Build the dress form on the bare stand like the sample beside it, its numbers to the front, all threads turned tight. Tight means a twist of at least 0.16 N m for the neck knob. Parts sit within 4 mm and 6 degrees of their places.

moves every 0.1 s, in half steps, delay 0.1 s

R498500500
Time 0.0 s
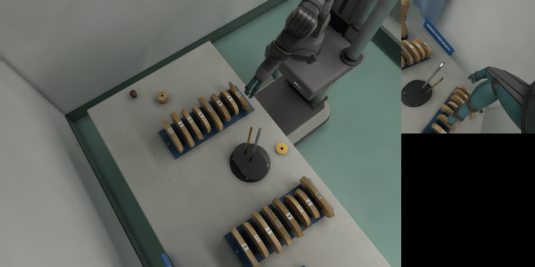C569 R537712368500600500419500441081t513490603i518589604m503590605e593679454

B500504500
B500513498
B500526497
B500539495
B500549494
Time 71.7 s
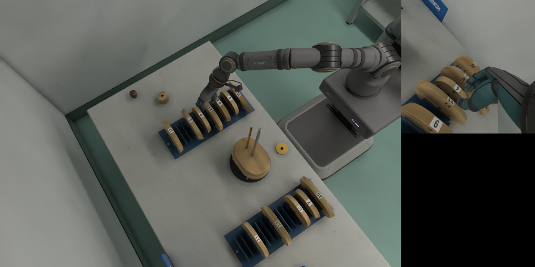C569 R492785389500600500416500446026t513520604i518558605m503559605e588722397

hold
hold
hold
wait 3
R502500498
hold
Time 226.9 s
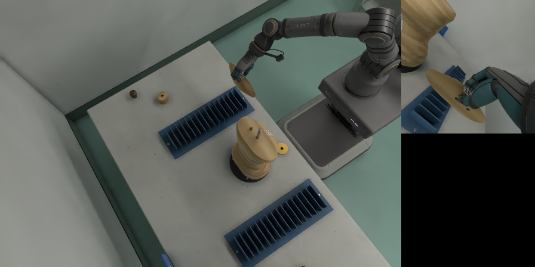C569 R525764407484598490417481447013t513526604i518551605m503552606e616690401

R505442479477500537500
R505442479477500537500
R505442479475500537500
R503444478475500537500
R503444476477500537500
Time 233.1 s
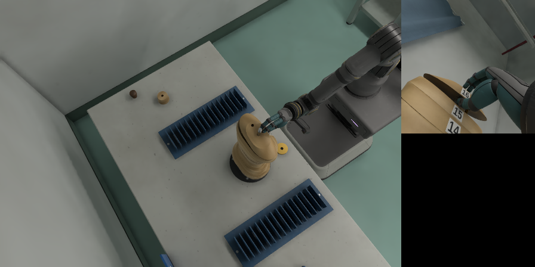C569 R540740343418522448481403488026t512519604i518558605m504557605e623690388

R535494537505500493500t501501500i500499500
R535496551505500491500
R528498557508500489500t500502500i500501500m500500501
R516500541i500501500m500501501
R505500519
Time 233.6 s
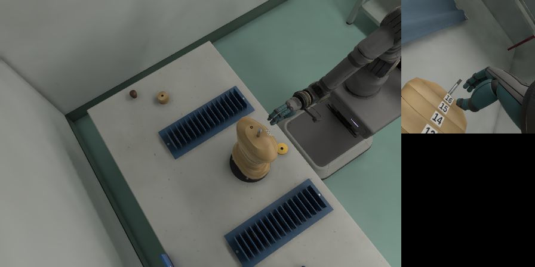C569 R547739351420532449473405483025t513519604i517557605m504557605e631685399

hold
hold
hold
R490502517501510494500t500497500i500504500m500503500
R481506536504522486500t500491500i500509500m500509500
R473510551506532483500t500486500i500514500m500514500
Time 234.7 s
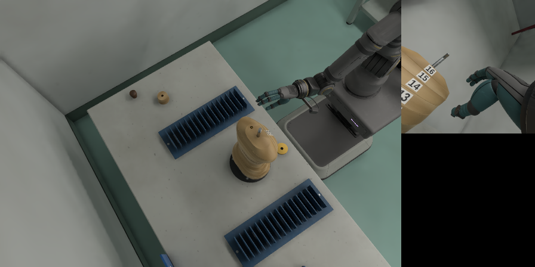C569 R541742368417550475452413488068t513499604i518580605m504580606e638682406

R459540545507526467500
R458548540505522462500
R459556533506516460500
R458562528504512458500
R458566524504508458500
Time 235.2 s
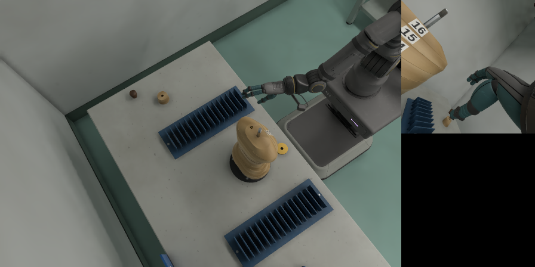C569 R532753378431572493428430495072t513497604i518581605m504582606e635683405

R456570522502506456500
R457572520504502456500
R455572518504498456500
R457576516504494456500
R457578516504492456500
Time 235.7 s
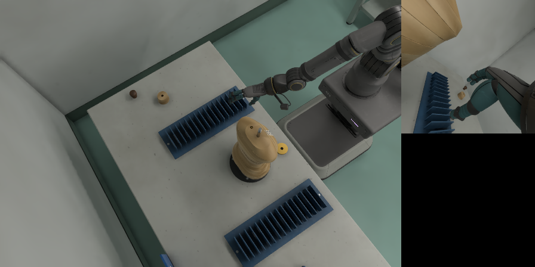C569 R523770383459591498409459496072t513497604i518581605m504582606e625687398

R458580514504490458500
R458578512504486460500
R460574510501484464500
R464564509501486468500
R477540507501490480500
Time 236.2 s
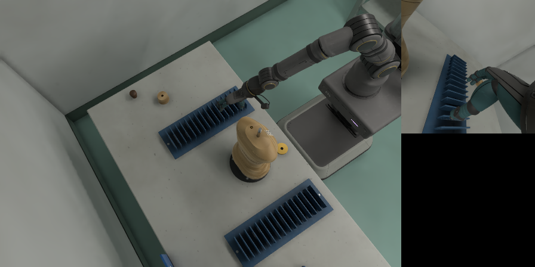C569 R515788386491600500401491487072t513497604i518581605m504582606e606696401

R490518503
hold
hold
hold
B503495500
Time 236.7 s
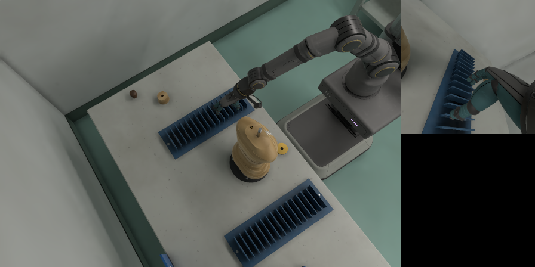C569 R512794387500600500402500482072t513497604i518581605m504582606e600701404

B508487500
B515477500
B521468500
B526459500
B529453500
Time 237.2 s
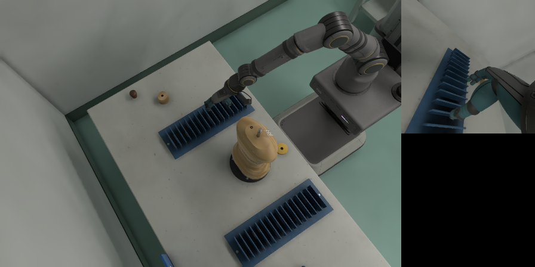C569 R501793392500600500402500482072t513497604i518581605m504582606e591701408

B532447500
B535444500
B537441500
B537441500
B536442500
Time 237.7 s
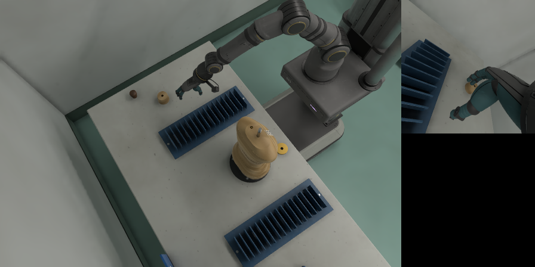C569 R470794407500600500402500482072t513497604i518581605m504582606e562701422

B535445500
B532449500
B528455500
B523463500
B518472500
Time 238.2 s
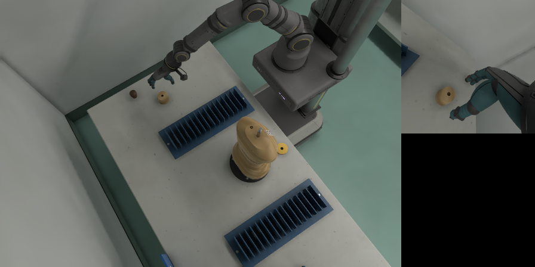C569 R442794420500600500402500482072t513497604i518581605m504582606e533701436

B512481500
B506490500
hold
hold
hold
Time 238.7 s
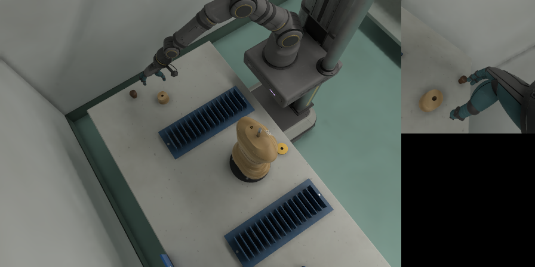C569 R435794423500600500402500482072t513497604i518581605m504582606e523701440

hold
R510516487500496500500
R520532475500494500500
R527546463500492500500
R525544463500492500500
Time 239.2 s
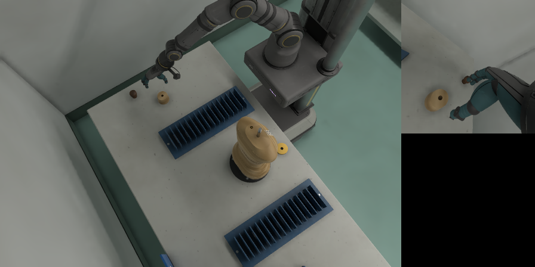C569 R437797421500600500402500480072t513497604i518581605m504582606e523701440

R518530474
R508514489
hold
hold
hold
R502522498t500506500i500495500m500496500
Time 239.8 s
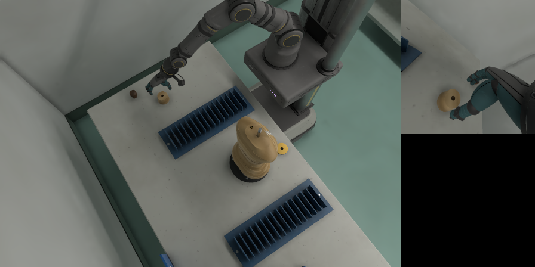C569 R440802416500600500403500477072t513497604i518581605m504582606e522703438

R505546497
R505564497t500506500i500495500m500496500
R502562498t500506500i500495500m500495500
R500554500t500506500i500495500
R500544500t500506500i500495500m500495500
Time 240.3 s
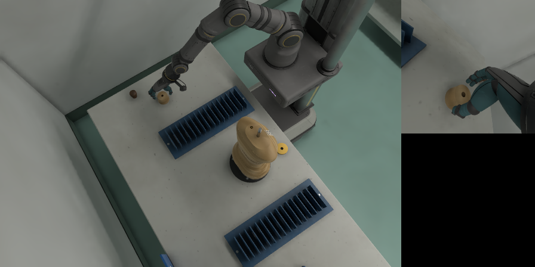C569 R441813416500600500403500477058t513505604i518575605m504576606e518708437

R500528500t500505500i500495500m500495500
Rt500505500i500495500m500495500
Rt500505500i500495500m500495500
Ri500495500m500495500
Rt500499500i501500500m500495500
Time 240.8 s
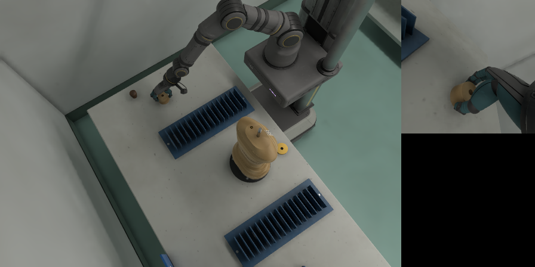C569 R441818416500600500403500477044t513511604i518568605m504569606e515712437

Rt500503500i500498500m500499500
Rt501511499i500494499m500498499
Rt501519497i499489498m500496498
Rt501519497m500495499
R500498500t501519497i500488499m500493499
R500492500
R500480500m500492499
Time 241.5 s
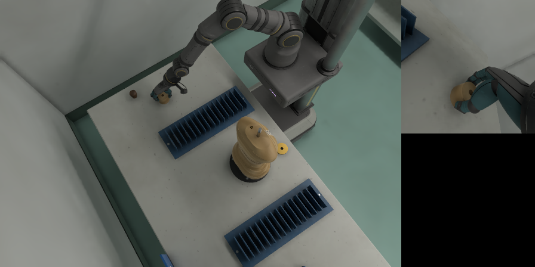C569 R441818416500600500403500477041t513513604i518566605m504568605e515712437

R500460500i499488498
R500444500
R500456500
hold
hold
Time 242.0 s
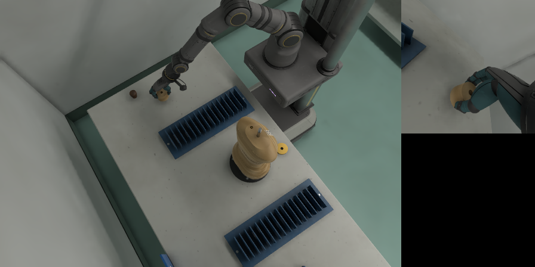C569 R441810416499600500403499477041t513513605i518566606m503567606e519707437

hold
R502466498
R507432495500498498500
R521404483500494500500
R537398469500488500500
